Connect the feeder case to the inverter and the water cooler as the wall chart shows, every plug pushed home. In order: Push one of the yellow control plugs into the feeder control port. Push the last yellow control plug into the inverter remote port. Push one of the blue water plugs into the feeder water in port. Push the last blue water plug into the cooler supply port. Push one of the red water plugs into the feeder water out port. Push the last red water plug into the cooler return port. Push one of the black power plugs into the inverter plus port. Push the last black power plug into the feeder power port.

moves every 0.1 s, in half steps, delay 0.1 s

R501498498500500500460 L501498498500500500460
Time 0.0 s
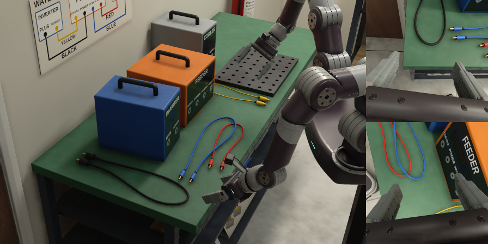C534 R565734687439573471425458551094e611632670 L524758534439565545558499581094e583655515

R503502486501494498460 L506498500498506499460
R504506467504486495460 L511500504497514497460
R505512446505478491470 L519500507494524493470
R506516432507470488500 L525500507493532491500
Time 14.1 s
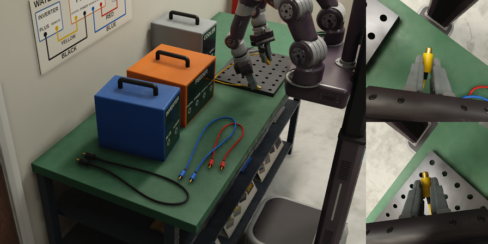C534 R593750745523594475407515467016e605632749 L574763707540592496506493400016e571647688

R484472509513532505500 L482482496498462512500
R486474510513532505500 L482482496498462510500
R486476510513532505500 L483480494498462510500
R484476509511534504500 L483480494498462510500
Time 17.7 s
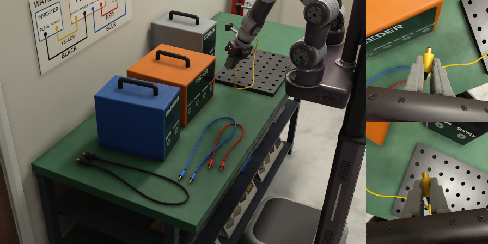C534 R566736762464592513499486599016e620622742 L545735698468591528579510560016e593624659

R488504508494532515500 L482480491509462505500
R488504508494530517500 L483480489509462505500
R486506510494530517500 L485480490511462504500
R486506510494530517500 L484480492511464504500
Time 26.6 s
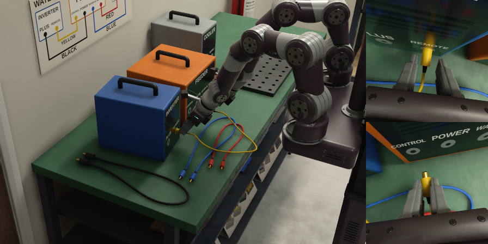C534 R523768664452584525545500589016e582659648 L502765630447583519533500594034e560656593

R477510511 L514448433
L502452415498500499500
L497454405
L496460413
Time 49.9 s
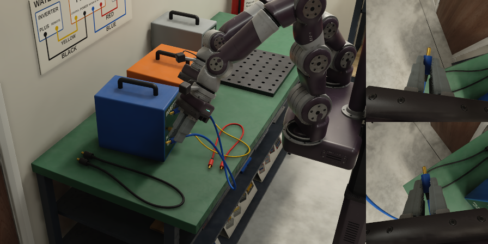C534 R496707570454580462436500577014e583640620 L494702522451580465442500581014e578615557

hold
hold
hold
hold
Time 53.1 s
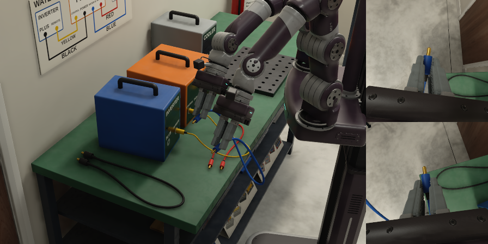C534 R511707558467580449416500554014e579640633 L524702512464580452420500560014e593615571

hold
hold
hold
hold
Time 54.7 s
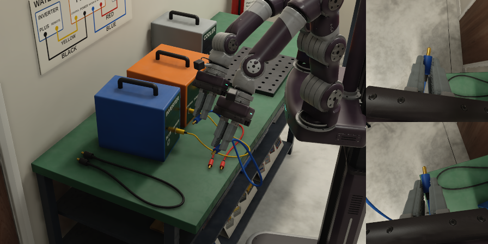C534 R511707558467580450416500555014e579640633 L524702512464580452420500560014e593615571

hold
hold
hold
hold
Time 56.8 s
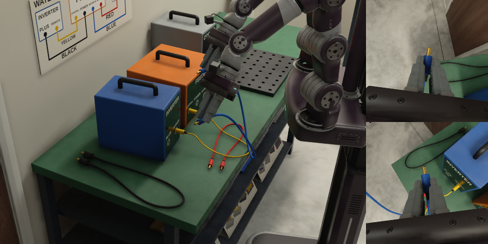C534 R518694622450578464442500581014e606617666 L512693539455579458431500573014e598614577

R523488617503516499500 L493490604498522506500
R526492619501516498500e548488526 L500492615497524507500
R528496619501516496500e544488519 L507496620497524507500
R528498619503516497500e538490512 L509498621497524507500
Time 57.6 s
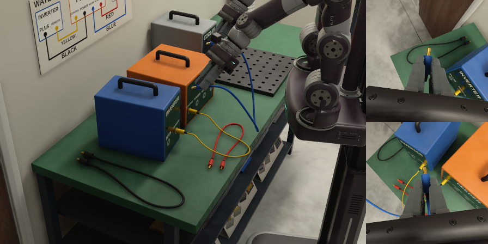C534 R529692667445579474458501591014e622614673 L512691583437571470456499590014e604613581

R530500616503514497500 L511502619497524507500
R530500616503514497500 L514504618498522506500
R529502617503514497500 L516508617499520504500
R526508614503518497500 L520514612499516502500
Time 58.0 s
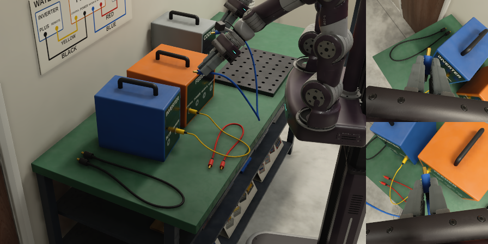C534 R536692694444580480468501595014e622614673 L515691611428566479472500596014e600614585

R525512616503522499500 L527522612500514500500
R523516617502526501500 L534528609501510496500
R523522617504528501500 L540534605502504494500
R521528615503534503500 L544542600503500491500
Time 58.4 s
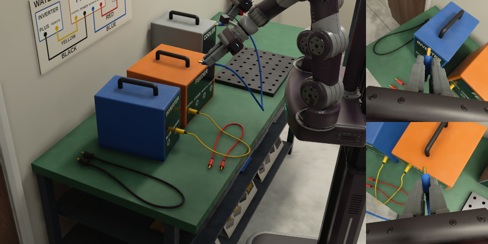C534 R540695715441580489482500598014e616615679 L520696631427567483478500597014e595617597

R520534612502538505500 L548546595504498489500
R519538609502540505500 L551548592504496489500
R517538604504540506500 L550548589502496488500
R516538602504540508500 L549552591502498488500
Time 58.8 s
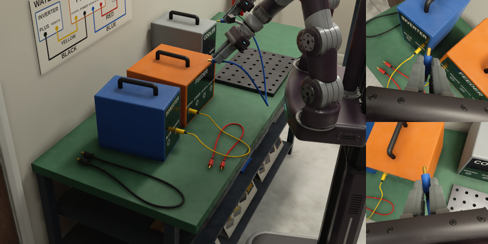C534 R544702738438578505508500600014e612618688 L530705651432572483475500597014e593623613

R517540602504542508500e479518556 L548558590504502489500
R517546602504540508500e477524562 L541568584503508491500
R518554601502538505500e477532568 L535576579503516491500
R517566592502532505500e475542572 L525588571502526490500
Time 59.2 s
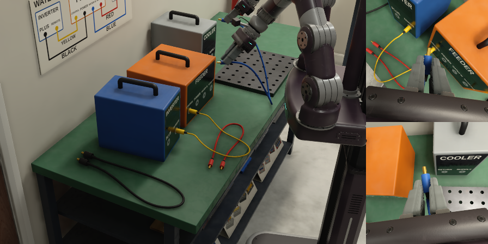C534 R548712759438575523534500594014e607623701 L539718670437576485478501597014e593632628

R516576583502526505500e477552573 L516594561503532493500e495528530
R513588569501518503500 L508596548502536494500e490544545
R511596555502510501500 L503594537501540496500
R509604540 L501594532501542496500
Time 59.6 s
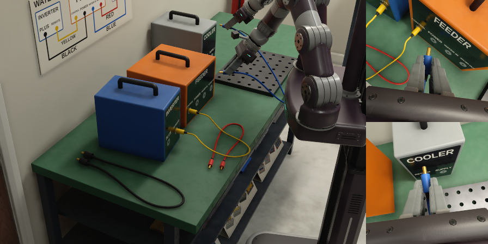C534 R551732777441574533549500587014e603635717 L542740683439579501504501600014e591642638

R508608531501498498500 L500590530501542496500
R508608524499494497500 L498588527501540496500
R504608523499492497500 L498588527501540496500
R493596525501494498500 L488582527501534496500
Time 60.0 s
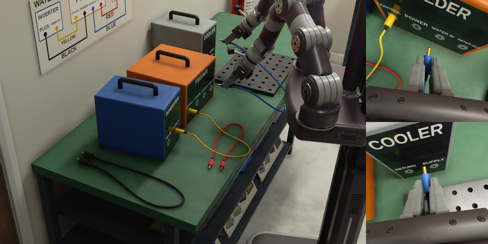C534 R552755783441575530546501589014e600652730 L541759690444581518532501595014e586653644

R481578523501496498500 L477570528501528498500
R472550517 L471548521
R474524514 L472524513
R485508507 L483508504
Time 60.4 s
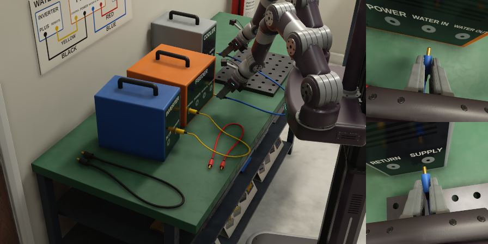C534 R548767787441576528544501590014e595664736 L536769695447581525543501590014e581663647

L496502499500502500500
L501498496500502500500
L501498496
hold
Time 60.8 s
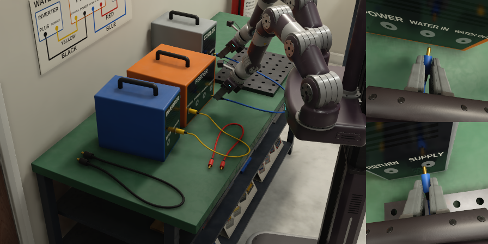C534 R546767788441575529544500590014e595665736 L535770695448581526544500590014e580663647

hold
hold
R500496494 L502498494
R501496492 L501498492
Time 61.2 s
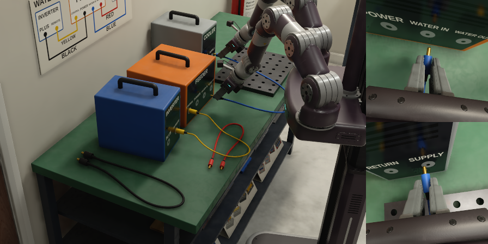C534 R546768788441575529544500590014e595665736 L535770696448581526544500590014e580663647

L499500491
hold
R501498496
hold
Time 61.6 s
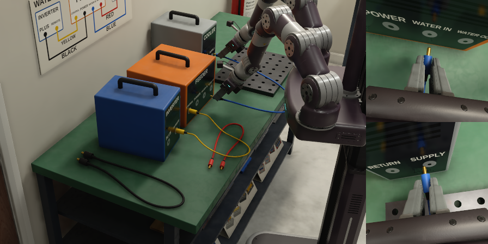C534 R546767787441575529544500590014e595665735 L534770695448581526544500590014e580663646

R501498498
R501504503499500497500
R502512507498502495500
R500516511498502493500
R500516511498502493500
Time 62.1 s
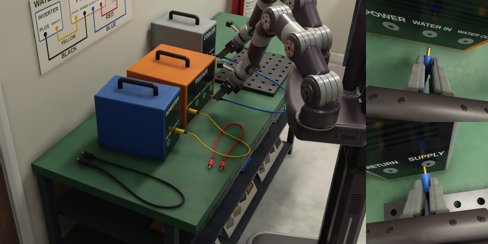C534 R546770788443577528545501589014e594666737 L535770695448581526544500590014e580663646

R497508507
R494500504
R491496501
R489496502500500500500
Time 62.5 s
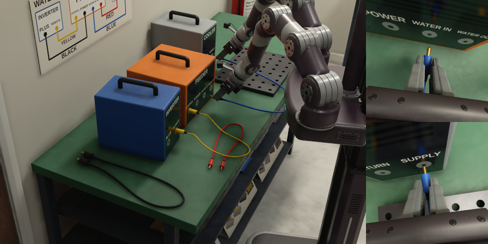C534 R545772790445579528545500589014e592668738 L535770695448581526544500590014e580663646

R491496501
hold
L501498498
hold
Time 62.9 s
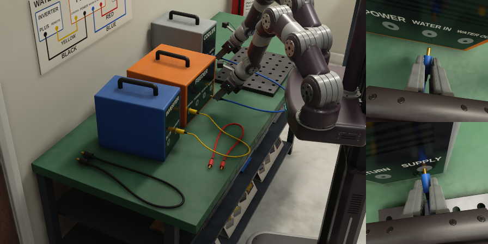C534 R544771791446579528546500589014e592668738 L535770695448581526544500590014e580663646

R498498499
R493498502
R488498504
R483498506
R481498506
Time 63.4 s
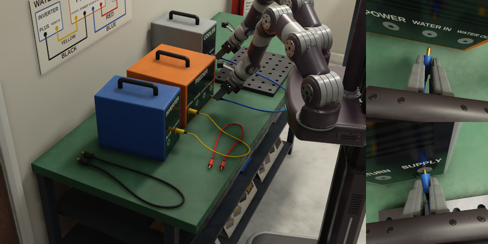C534 R542771792446579528546500589014e591669738 L535770695448581526544500590014e580663646

R480498508
R478498509
R478498507
hold
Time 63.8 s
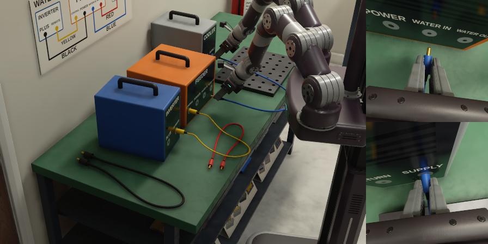C534 R541771792446580527546500589014e590670738 L535770695448581526544500590014e580663646

R490498503
R496498499
R501498496
R502498494
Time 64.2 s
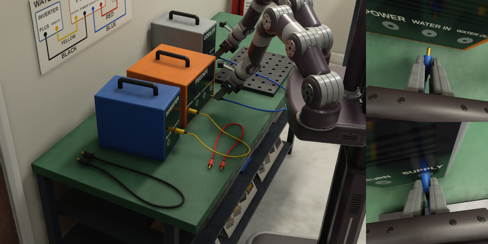C534 R541771792446579528545500589014e590669738 L534770695448581525544500590014e579663646

hold
R502496494
hold
hold
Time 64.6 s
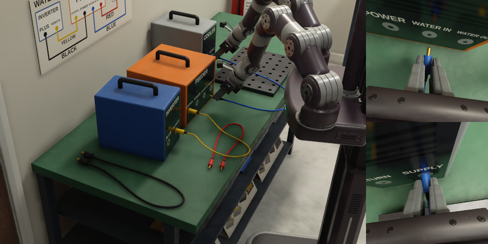C534 R541771792446579528546500589014e590669738 L534770695448581525544500590014e579663646

L494498498
L485498501
L480500503501502498500
L482500504
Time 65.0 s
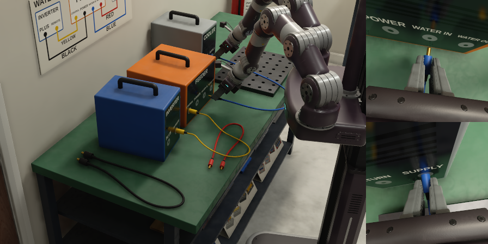C534 R541771792446579528546500589014e590669738 L531770696448582526544500590014e578664646

L486498503
L489496502
L489496502
L489498502
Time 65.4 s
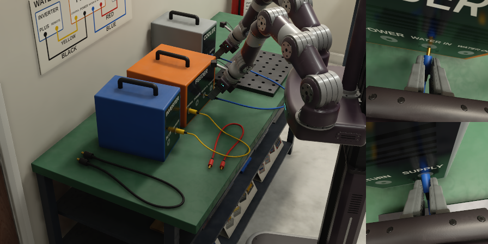C534 R541771792445579528546500589014e590669738 L528770697449582526545500589014e576665646

L493498502
hold
hold
L495498502
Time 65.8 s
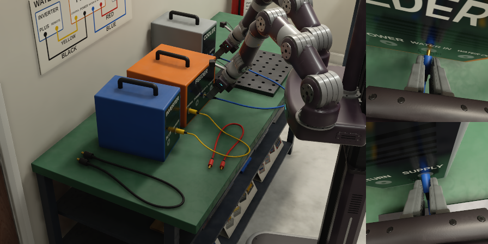C534 R541771792445579528546500589014e590669738 L527770697449582526545500589014e575666646

L490498505
L485498507
L485498507
L482498508
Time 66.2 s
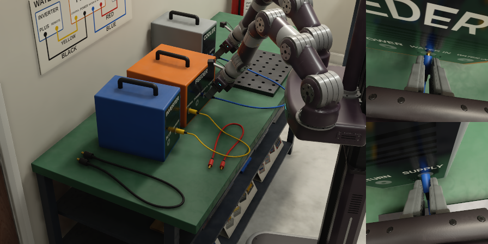C534 R541771792445579528546500589014e590669738 L526770698449583525545500589014e574666646

L479498511
L482498508
L485498507
L492498504
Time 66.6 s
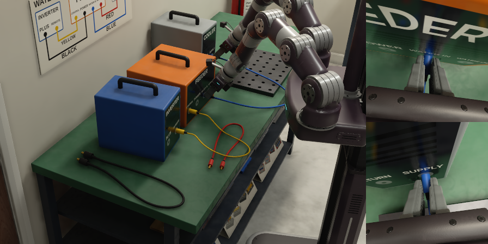C534 R541771792445579528545500589014e590670738 L525771698450583525545500589014e573667646

L498498499
R504498495 L503498499
L505498498
hold
